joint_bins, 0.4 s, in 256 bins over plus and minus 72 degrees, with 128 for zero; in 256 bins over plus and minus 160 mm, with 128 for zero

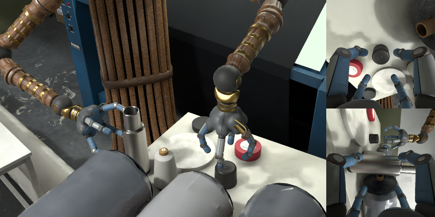R joints 98 56 -135 120 22 6 60, 571 -157 143, 71 69 -13, 56 -45 70, 139, tips 0 -80 179, 79 0 179, 0 79 179, -79 0 179. L joints 34 86 -106 81 -91 73 15, 769 184 136, 0 0 -100, 84 -55 0, 105, tips 0 62 179, 62 0 179, 0 -62 179, -62 0 179. Torso joints 483. Camera 1744 -166 1011, -82 13 -55, 20 98 -8

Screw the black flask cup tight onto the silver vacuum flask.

121 121 134 125 128 121 127 182 128 128 128 128 128 128 128 128 128 128 128 128 127 123 124 124 124 123 127 133 128 127 128 125 128 128 128 131 128 131 128 128 128
